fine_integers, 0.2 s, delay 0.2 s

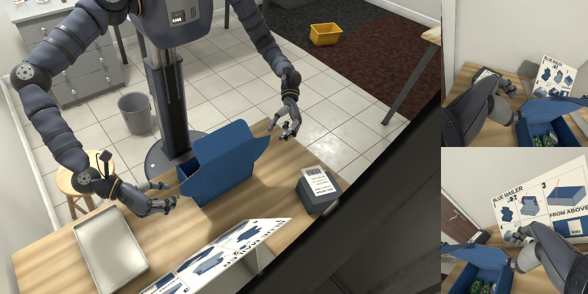R 574 -347 966, 8 89 -45, 100 -8 0, 32, tips 15 23 124, 24 70 126, 6 70 125, -10 41 66, -21 39 59. L 574 71 965, 8 -89 -45, -100 -9 0, 32, tips 15 -23 124, 24 -70 125, 6 -70 125, -10 -40 66, -21 -39 59. Base. Camera 991 -485 1665, -52 39 -76, 59 81 1
57386,-34721,96569,-16139,-14910,-10032,3207,1505,2290,12400,2373,6998,12572,609,6997,12518,-979,4052,6561,-2105,3947,5939,57431,7142,96481,16227,-14926,10008,3190,1476,-2316,12416,2399,-7006,12541,647,-7006,12524,-992,-4009,6613,-2111,-3928,5935,0,0,0

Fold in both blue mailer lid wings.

57337,-33568,96566,-16219,-14854,-10081,3176,1517,2278,12400,2371,7003,12570,619,6964,12485,-985,4049,6508,-2165,3947,5958,57497,6090,96469,16282,-14914,10051,3182,1462,-2375,12425,2397,-7010,12539,651,-6989,12494,-995,-4008,6620,-2158,-3925,5863,-15,-1,0
